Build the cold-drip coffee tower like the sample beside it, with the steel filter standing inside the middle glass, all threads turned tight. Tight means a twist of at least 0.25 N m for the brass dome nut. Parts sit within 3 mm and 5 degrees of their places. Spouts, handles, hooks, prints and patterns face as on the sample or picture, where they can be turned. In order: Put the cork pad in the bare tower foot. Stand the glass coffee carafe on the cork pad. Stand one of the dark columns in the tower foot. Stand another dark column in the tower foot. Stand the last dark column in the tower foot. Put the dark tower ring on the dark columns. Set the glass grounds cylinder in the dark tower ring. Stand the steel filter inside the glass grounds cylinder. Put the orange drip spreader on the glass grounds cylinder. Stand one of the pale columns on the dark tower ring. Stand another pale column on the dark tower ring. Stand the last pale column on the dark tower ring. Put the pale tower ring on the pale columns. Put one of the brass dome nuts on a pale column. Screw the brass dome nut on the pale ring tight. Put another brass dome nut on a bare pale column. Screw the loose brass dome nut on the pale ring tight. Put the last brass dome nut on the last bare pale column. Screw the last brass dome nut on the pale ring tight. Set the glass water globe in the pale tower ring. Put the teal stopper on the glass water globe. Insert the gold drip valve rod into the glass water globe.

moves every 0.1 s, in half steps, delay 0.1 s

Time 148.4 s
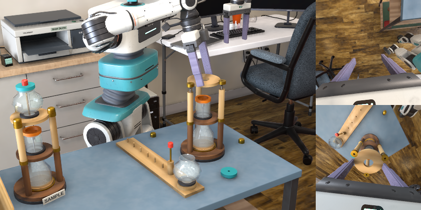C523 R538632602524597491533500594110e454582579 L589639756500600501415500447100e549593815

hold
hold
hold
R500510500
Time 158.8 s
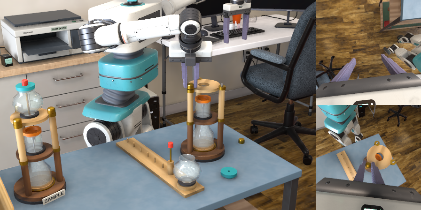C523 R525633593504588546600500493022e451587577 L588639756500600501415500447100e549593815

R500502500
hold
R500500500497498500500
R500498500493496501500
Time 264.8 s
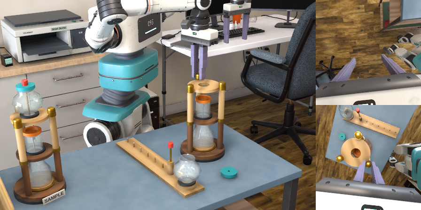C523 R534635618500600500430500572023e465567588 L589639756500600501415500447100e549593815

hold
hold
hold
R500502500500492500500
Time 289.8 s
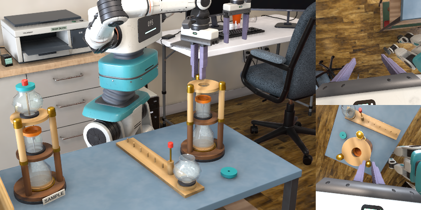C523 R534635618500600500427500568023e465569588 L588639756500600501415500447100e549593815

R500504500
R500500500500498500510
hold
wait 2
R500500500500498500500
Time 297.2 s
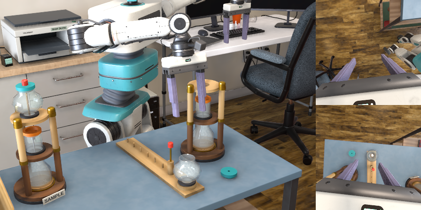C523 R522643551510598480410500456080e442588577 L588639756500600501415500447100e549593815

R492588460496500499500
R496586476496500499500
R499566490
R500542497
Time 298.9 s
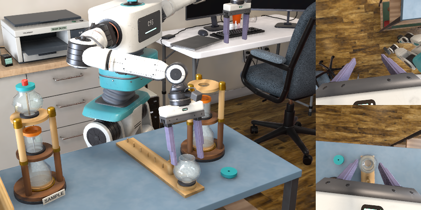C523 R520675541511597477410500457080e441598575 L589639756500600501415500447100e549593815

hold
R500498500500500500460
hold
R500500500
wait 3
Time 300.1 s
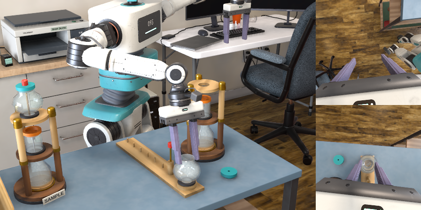C523 R520675541511597477410500457048e441598575 L589639756500600501415500447100e549593815

R501460501e494484503
R500448503
R501428504
R503412509
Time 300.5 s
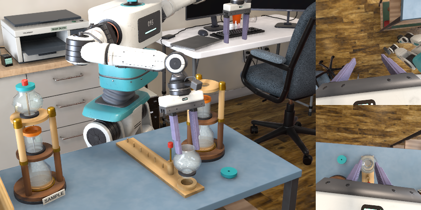C523 R520665542511597477410500457048e440596575 L588639756500600501415500447100e549593815

R506402514
R507402521
R508404531e513464507
R511408537e513458510
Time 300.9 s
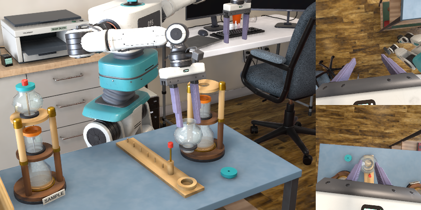C523 R522644546511597477410500457048e441591576 L589639756500600501415500447100e549593815

R514412545e518462510
R515418552
R518424561
R521428567
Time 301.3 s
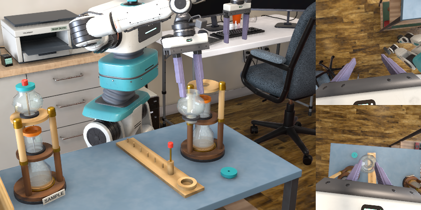C523 R524625556511597476410500457048e445582578 L589639756500600501415500447100e549593815

R522436574
R525444579
R525456585e531460523
R526464589
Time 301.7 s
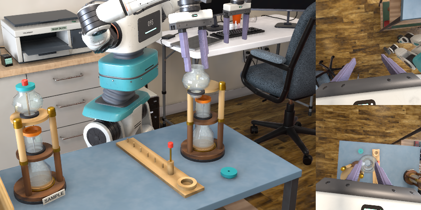C523 R530611573511597476410500457048e451574582 L588639756500600501415500447100e549593815

R529474592
R529486592
R523506584
R519520568
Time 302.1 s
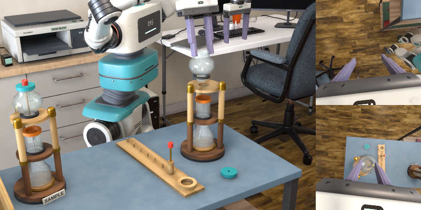C523 R536607593511596476410500457048e460567587 L589639756500600501415500447100e549593815

R512526541
R505526517
R501516501
R499506499
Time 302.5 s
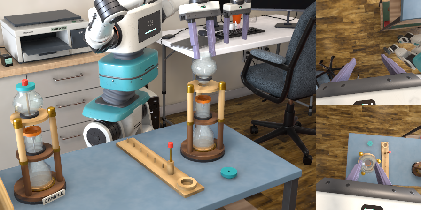C523 R538612601511597476410500457048e464566589 L589639756500600501415500447100e549593815

R500500500
hold
hold
hold
R500504500
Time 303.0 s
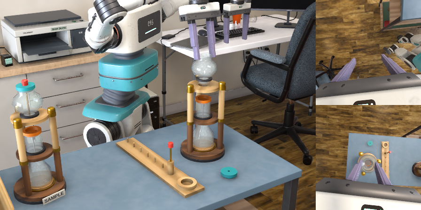C523 R538612601511597477410500457048e464567588 L589639756500600501415500447100e549593815

R501510501
R501516499
R500518500
R500516500e494500497
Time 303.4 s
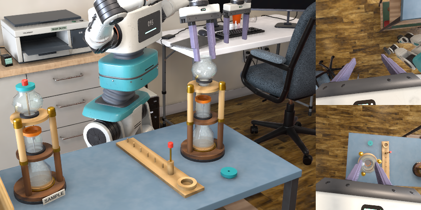C523 R538614601511597476410500457048e464567588 L589639756500600501415500447100e549593815

R500512500
R500506500
hold
hold
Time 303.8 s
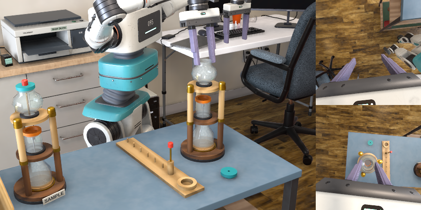C523 R538617601511597476410500457048e463568588 L588639756500600501415500447100e549593815

R500500500500500500512
hold
hold
hold
hold
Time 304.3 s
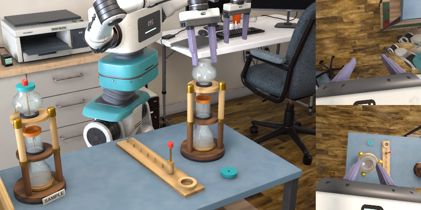C523 R538617601511597476410500457060e463568588 L588639756500600501415500447100e549593815

hold
R500494500
R500480500
R503466494
R506460486503504500500
R513470465507514501523
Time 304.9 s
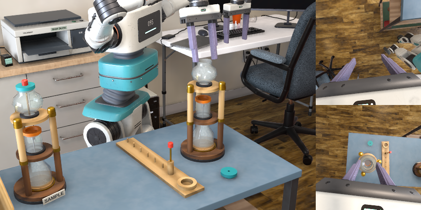C523 R538613601511597477410500457060e464566588 L588639756500600501415500447100e549593815

R525492439510522504500
R530520425513528504500
R532542421513528504500
R529558427511526503500
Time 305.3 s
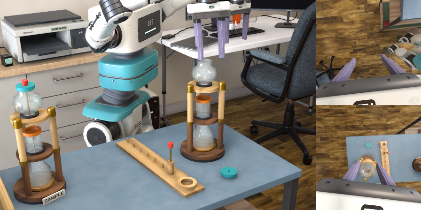C523 R543611589505598483404500472073e468567590 L589639756500600501415500447100e549593815

R527570437510524502500
R525578442508522500500
R522584448508518500500
R519590456507516499500
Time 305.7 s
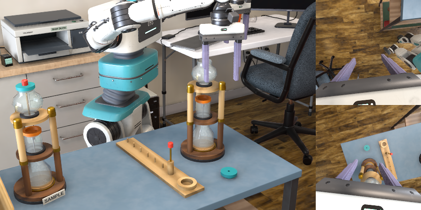C523 R549626574501600492400500490083e476575589 L589639756500600501415500447100e549593815

R517592463504514499500
R514594469504512499500
R513596473504508499500
R512598477504508499500e514540497
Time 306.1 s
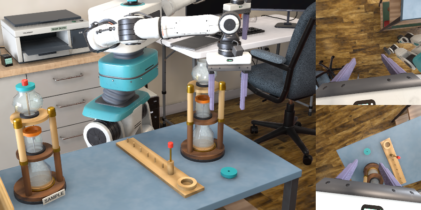C523 R552646566500600497400500501083e480585587 L588639756500600501415500447100e549593815

R509598483501506499500
R506598486501504499500
R504600487501504499500
R504596493500504500500
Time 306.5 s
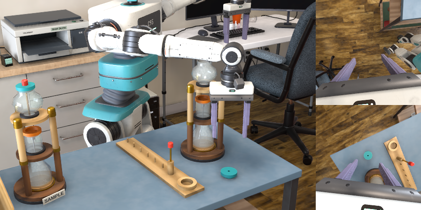C523 R554668562500600499400500506083e483595586 L589639756500600501415500447100e549593815

R503588497500502500500
R501572499
R500552497
R501530499
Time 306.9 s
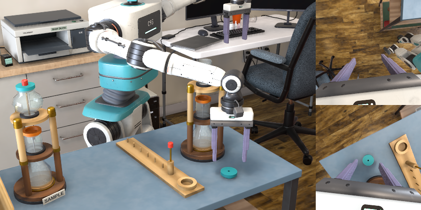C523 R555688561500600500400500507083e486605587 L589639756500600501415500447100e549593815

hold
hold
hold
hold
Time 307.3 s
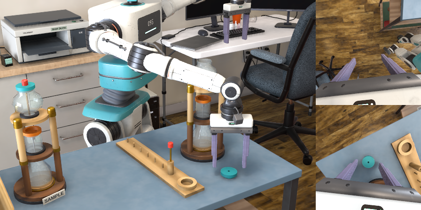C523 R555691561500600500400500507083e487607588 L588639756500600501415500447100e549593815

R500508500
R500518500
R501526501
R500528500
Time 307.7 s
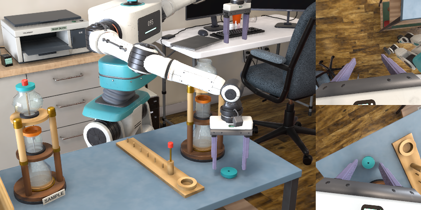C523 R555694561500600500400500508083e487608588 L588639756500600501415500447100e549593815

R500524500
R500518500
R500508500
hold
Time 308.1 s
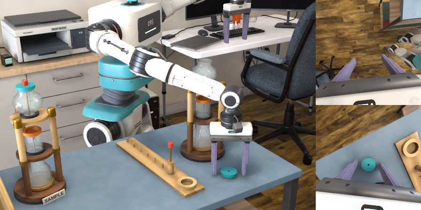C523 R555699561500600500400500507083e488611589 L589639756500600501415500447100e549593815

R500500500500502500460
hold
hold
hold
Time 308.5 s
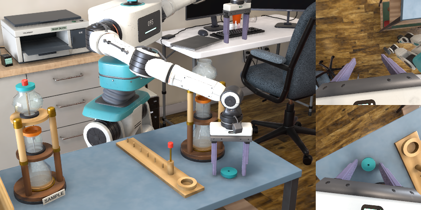C523 R555699561500600500400500508083e488611589 L589639756500600501415500447100e549593815

hold
hold
R500498500
R500484500
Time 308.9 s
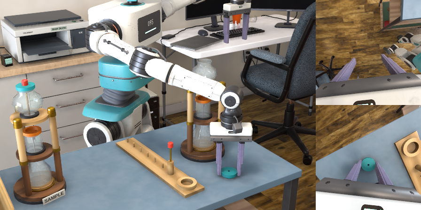C523 R555699561500600500400500508052e488611589 L588639756500600501415500447100e549593815

R500466500
R500444500
R499424501
R499408504
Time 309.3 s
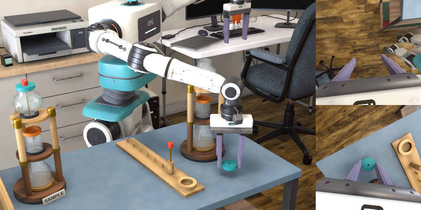C523 R555689561500600500400500508052e487607588 L589639756500600501415500447100e549593815

R496400507
R496396510
R494396511
R493398515e490448504
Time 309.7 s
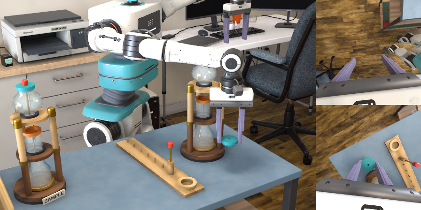C523 R554667562501600500400501508052e483597586 L588639756500600501415500447100e549593815

R491400520e490448507
R490402524
R488402528
R487402532
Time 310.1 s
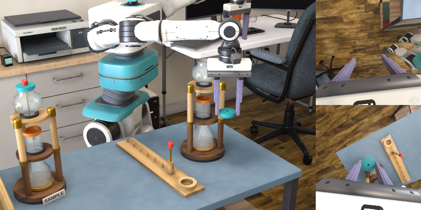C523 R552645567501600500400501508052e480586587 L589639756500600501415500447100e549593815

R484406538
R481410544
R478412549
R475418558
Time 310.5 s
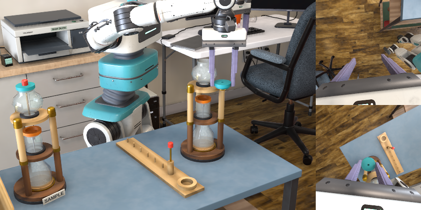C523 R549624576501600500400501508052e477576589 L589639756500600501415500447100e549593815

R473426566
R468438573e474462508
R467454577e469458511
R468482573e469470505
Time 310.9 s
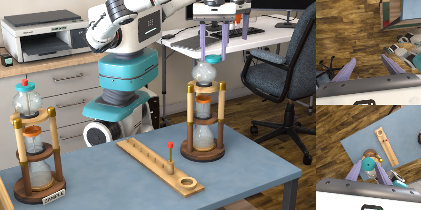C523 R542609591501600499400501508052e472568591 L589639756500600501415500447100e549593815

R473508563
R484522538
R496526513
R500518503
